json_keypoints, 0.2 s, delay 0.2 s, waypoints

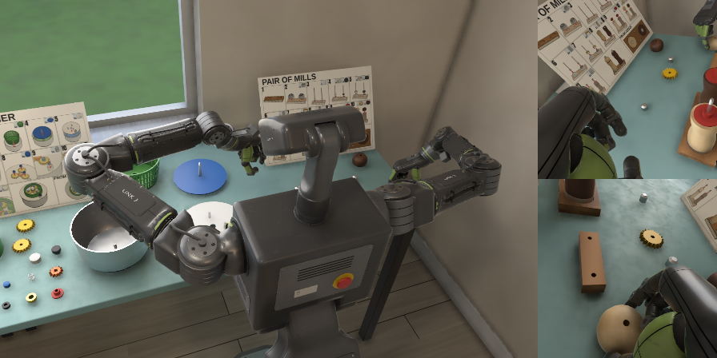R 341 -522 21, -27 16 -95, 51 86 -1, 30, tips 15 15 124, 15 77 125, 6 44 69, -10 40 62, -21 39 56. L 370 -26 217, -28 -28 -92, -71 70 0, 13, tips 18 -27 107, 17 -67 108, 6 -44 74, -10 -40 66, -22 -39 59. Base. Camera -544 342 1079, 68 -30 -67, -35 -94 6
{"right": {"points": [374.4, -540.5, 135.3, 328.7, -543.5, 21.6, 354.2, -500.1, 21.3], "thumb": [15.1, 14.8, 124.2], "index": [15.3, 76.5, 125.3], "middle": [6.4, 43.8, 69.5], "ring": [-9.6, 40.2, 61.7], "little": [-20.6, 39.3, 55.8]}, "left": {"points": [403.4, 6.9, 328.0, 358.5, -14.7, 217.6, 382.1, -37.7, 217.4], "thumb": [17.6, -27.2, 106.5], "index": [17.3, -66.5, 107.6], "middle": [6.2, -43.7, 74.1], "ring": [-9.6, -39.9, 66.1], "little": [-21.5, -38.8, 59.5]}, "base": [0.0, 0.0, 0.000]}

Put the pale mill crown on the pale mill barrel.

{"right": {"points": [374.6, -539.4, 137.5, 332.7, -536.9, 23.7, 350.5, -505.8, 23.4], "thumb": [16.1, 33.1, 121.4], "index": [17.1, 58.7, 122.3], "middle": [6.4, 43.9, 64.7], "ring": [-9.5, 40.1, 58.0], "little": [-20.5, 39.3, 53.3]}, "left": {"points": [403.5, 6.6, 327.9, 358.7, -15.0, 217.5, 382.3, -37.9, 217.3], "thumb": [16.9, -27.2, 105.7], "index": [16.8, -66.5, 107.5], "middle": [6.1, -43.8, 74.2], "ring": [-9.7, -40.8, 65.5], "little": [-21.3, -38.7, 59.5]}, "base": [-0.1, 0.6, 0.000]}
